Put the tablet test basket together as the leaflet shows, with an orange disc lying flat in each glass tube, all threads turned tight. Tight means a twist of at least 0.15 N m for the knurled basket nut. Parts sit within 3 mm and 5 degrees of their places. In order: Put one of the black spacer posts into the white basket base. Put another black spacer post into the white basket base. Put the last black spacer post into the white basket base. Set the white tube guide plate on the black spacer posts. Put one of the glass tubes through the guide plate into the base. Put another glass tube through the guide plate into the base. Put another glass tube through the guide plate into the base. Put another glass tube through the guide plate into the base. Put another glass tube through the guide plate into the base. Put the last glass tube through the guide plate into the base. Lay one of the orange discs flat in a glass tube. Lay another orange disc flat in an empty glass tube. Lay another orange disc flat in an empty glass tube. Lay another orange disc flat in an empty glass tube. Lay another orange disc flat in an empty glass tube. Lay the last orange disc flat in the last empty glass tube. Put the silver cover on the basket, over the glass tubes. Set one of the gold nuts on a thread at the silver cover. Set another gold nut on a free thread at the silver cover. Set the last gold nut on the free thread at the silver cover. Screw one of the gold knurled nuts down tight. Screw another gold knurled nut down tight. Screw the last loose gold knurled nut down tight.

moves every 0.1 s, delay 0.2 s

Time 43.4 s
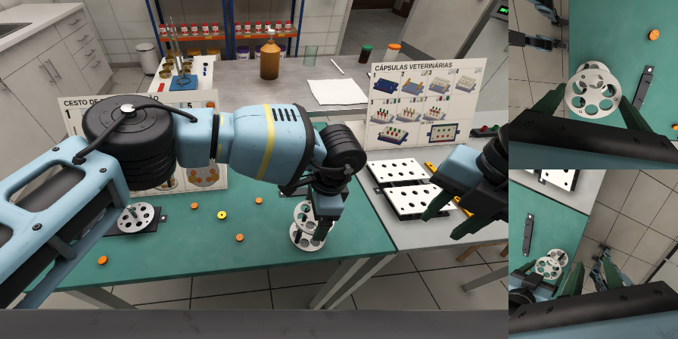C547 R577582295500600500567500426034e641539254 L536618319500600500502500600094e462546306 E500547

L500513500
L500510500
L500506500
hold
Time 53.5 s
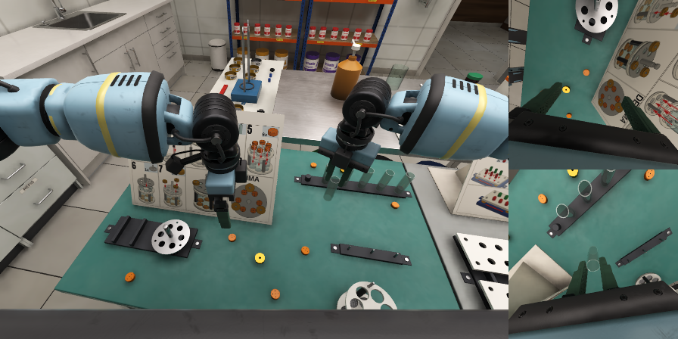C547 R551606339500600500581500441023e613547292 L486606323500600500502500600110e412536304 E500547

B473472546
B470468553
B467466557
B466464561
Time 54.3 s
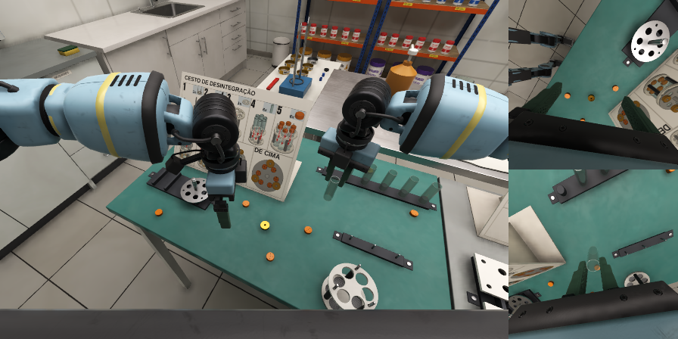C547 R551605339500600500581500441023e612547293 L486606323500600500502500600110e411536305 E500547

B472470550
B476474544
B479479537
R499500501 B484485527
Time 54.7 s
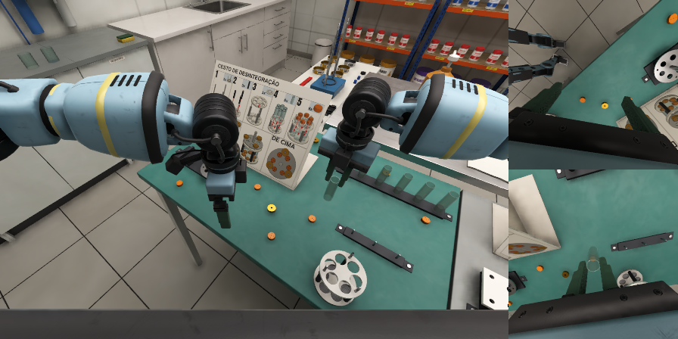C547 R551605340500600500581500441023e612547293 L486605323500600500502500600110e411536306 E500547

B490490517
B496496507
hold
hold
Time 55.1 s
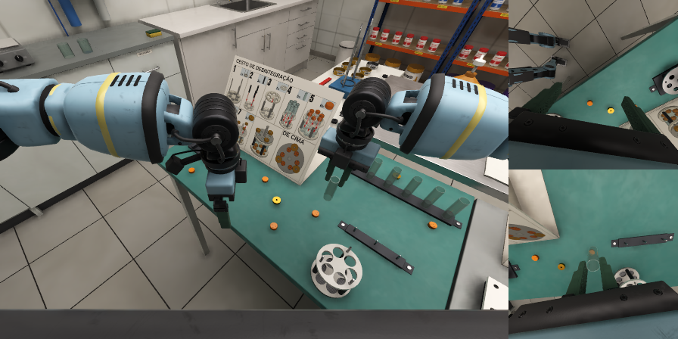C547 R551605340500600500581500441023e612547293 L486605323500600500502500600110e411536306 E500547

hold
hold
hold
hold
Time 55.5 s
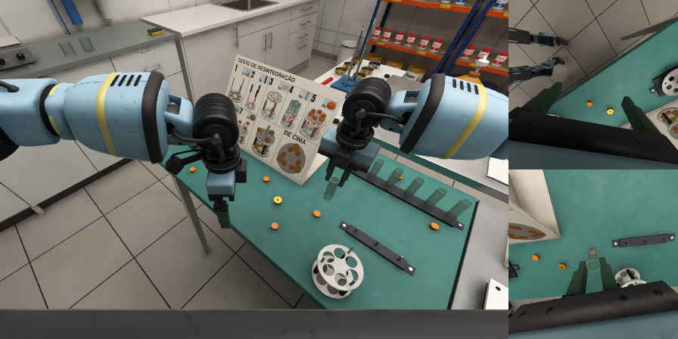C547 R551605339500600500581500441023e612547292 L486606323500600500502500600110e411536305 E500547

hold
B500500499
B498502493
B496504484
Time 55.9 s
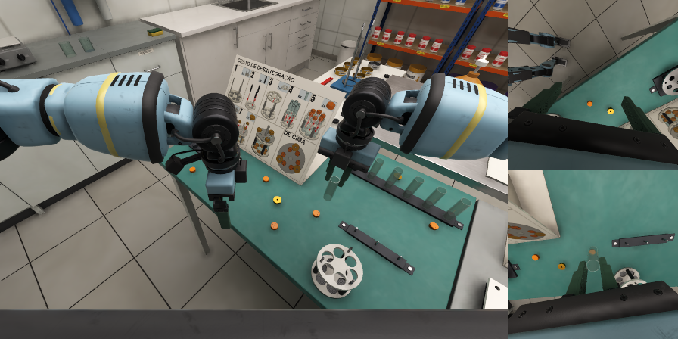C547 R551605339500600500581500441023e612547292 L486606323500600500502500600110e411536305 E500547

B496505480
B498503488
hold
hold
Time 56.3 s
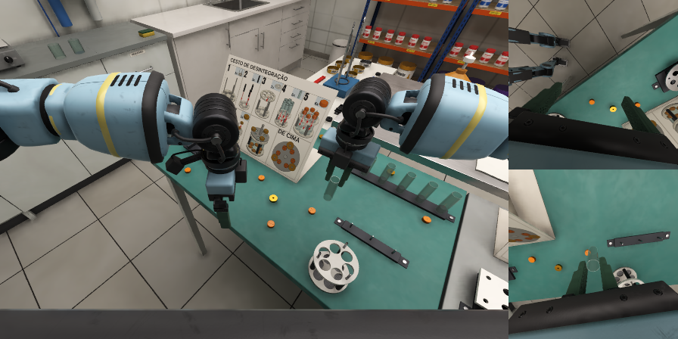C547 R551605339500600500581500441023e612547293 L486606323500600500502500600110e411536305 E500547

hold
hold
hold
R500494491
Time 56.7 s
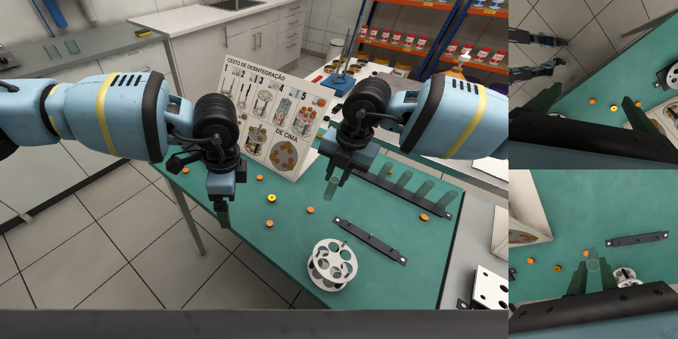C547 R551606339500600500581500441023e612547292 L486606323500600500502500600110e411536305 E500547

R500487481500501500500
R500480471500502500500
R500476463500502500500
R500475458500502500500
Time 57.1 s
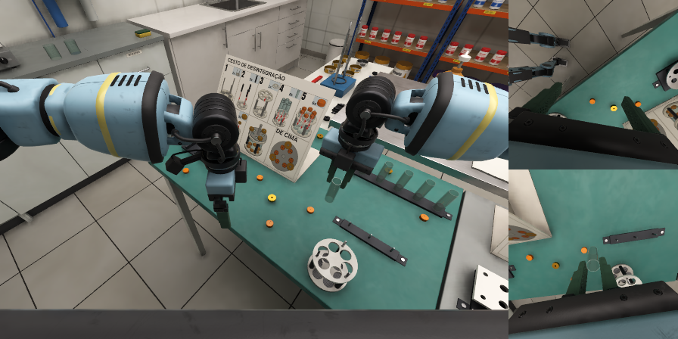C547 R551603335500600500581500441023e614546291 L486606323500600500502500600110e411536305 E500547

R500477457499502500500
R500480456499502500500
R500484454499503500500e512489487
R500489452499503500500
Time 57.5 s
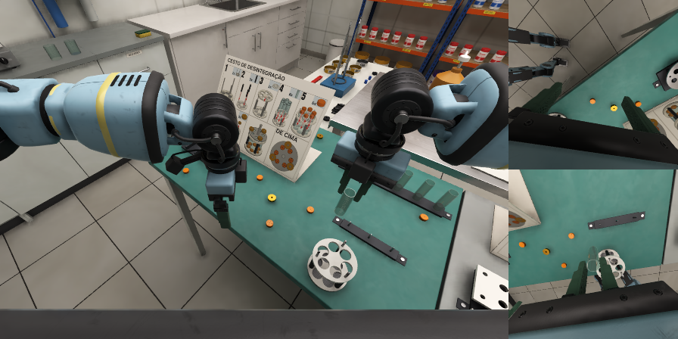C547 R551592318500600501579501439023e621542285 L486606323500600500502500600110e411536305 E500547

R499495453499502500500
R499506462499502500500
R500514475
R500514487
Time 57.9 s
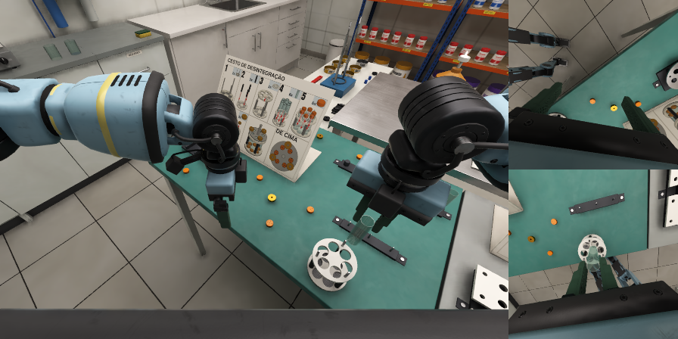C547 R551588297500600501577500436023e625539280 L486606323500600500502500600110e411536305 E500547

R500510496
R500507500
R500505500
hold
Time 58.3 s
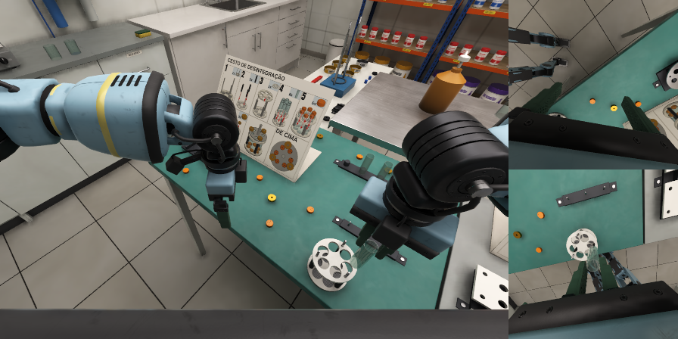C547 R551593290500600500576500435023e627541279 L486606323500600500502500600110e411536305 E500547

hold
hold
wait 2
R498501504
R497503506
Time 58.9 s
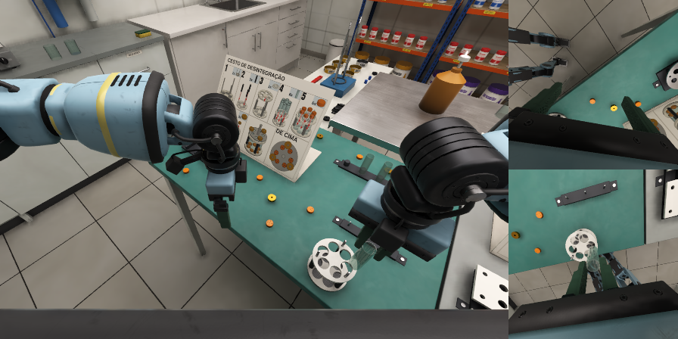C547 R551594290500600500576500435023e627542279 L486606323500600500502500600110e411536305 E500547

R498508504
R499512501
R500513500
R500513500e501503500
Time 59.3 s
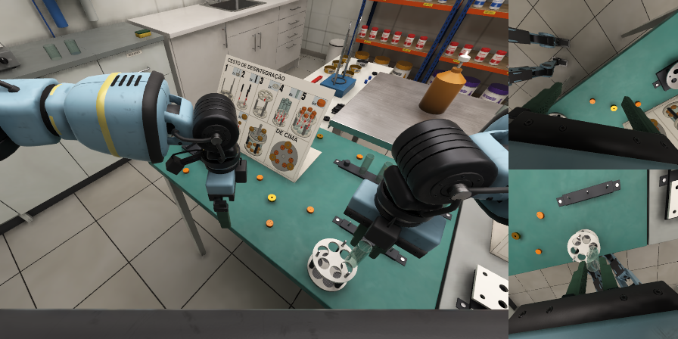C547 R550597292500600500576500435023e626543280 L486606323500600500502500600110e411536305 E500547

R500511500
R500508500
R500507499
R501506499
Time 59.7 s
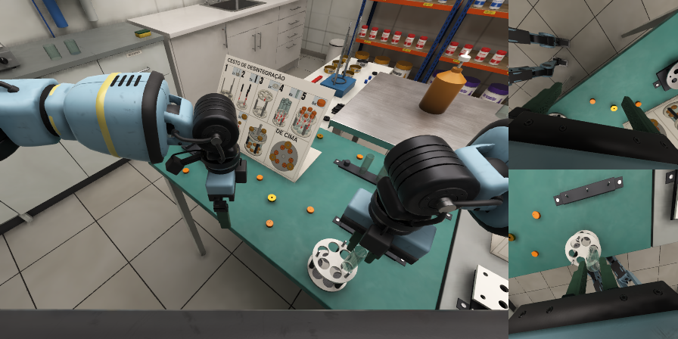C547 R550602292500600500576500435023e626545280 L486606323500600500502500600110e411536305 E500547

R501504500
hold
hold
hold
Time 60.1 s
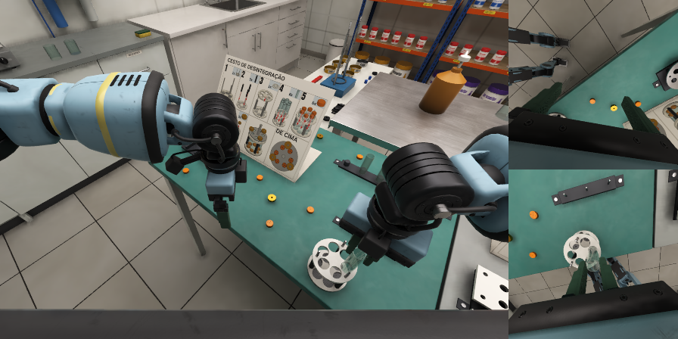C547 R550604292500600500576500435023e626546280 L486605323500600500502500600110e411536305 E500547

hold
R500510500
R500519500
R500522500
R500521501500500500500
R499517502
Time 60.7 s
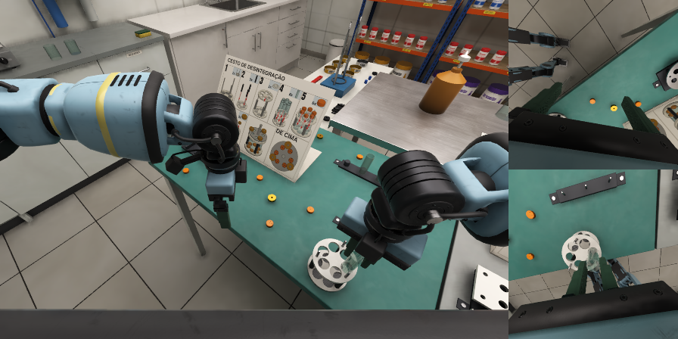C547 R550608292500600500576500435023e626549280 L486606323500600500502500600110e411536305 E500547

R498513502
R498508501
R499505501
R499503501
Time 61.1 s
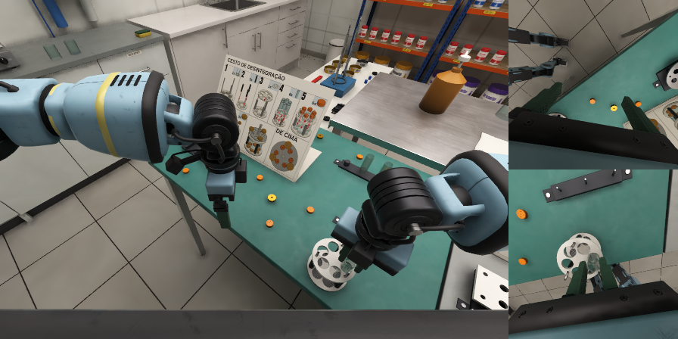C547 R550616293501600500576499435023e625553280 L486605323500600500502500600110e411536305 E500547

R500502501
R500503500
R501505499
R501506499
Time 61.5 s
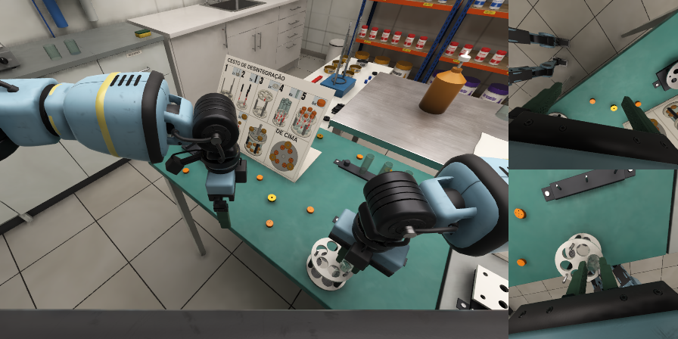C547 R549618293500600500576500435023e625554281 L486605323500600500502500600110e411536305 E500547

R500505500
R500504500
R500503500
hold
